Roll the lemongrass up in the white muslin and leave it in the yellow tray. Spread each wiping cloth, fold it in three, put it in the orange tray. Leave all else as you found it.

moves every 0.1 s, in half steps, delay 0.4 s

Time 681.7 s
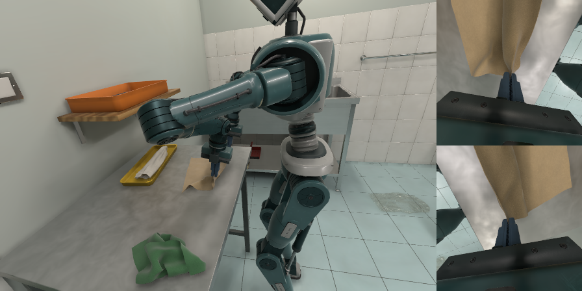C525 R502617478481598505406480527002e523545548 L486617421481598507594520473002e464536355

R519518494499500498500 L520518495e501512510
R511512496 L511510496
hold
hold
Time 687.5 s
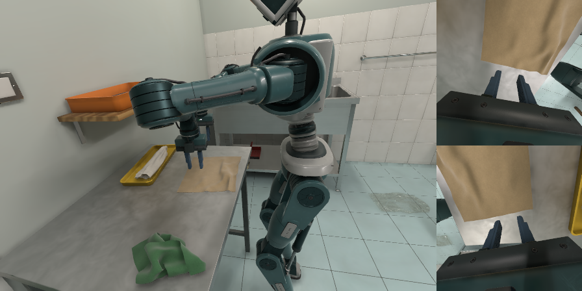C525 R470602481500600500401500510034e511532542 L465601418500600500600500490034e466522347

hold
R502502499
hold
hold
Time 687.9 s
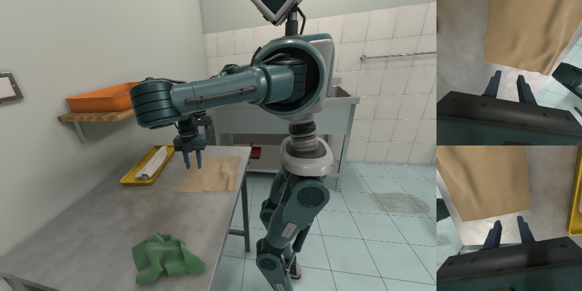C525 R469601481500600500400500510034e512532542 L465601418500600500600500490034e465522347

hold
R490514501500500500497 L488514502500502500497
R480530503498502501500 L476528504e496508512
R471544501e489516485 L464542506500502500500e496514518
R467550503501504502500 L456548509501502502500
R465554503501504502500 L454552507501504502500
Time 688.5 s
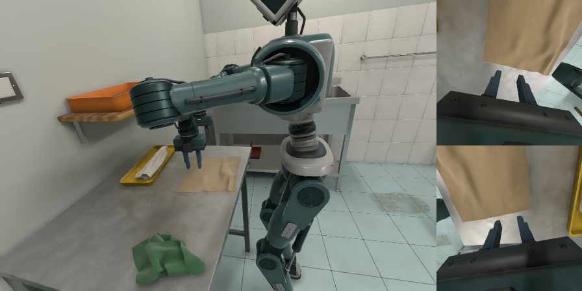C525 R469602481500600500400500510033e511532541 L465602418500600500600500490034e465522348

R467558503 L456554509
R474560505500502500500 L468558507500502500500
R484560503 L480560505500502500500
R494550500 L490552501
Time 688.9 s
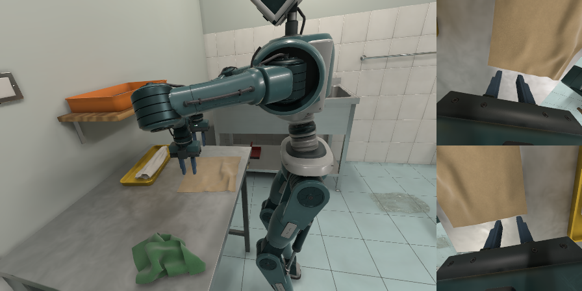C525 R463612481500600500401500512031e509537537 L457611420500600500599500489031e464526352

R498538501 L496540501
R498520501 L500522500
hold
hold
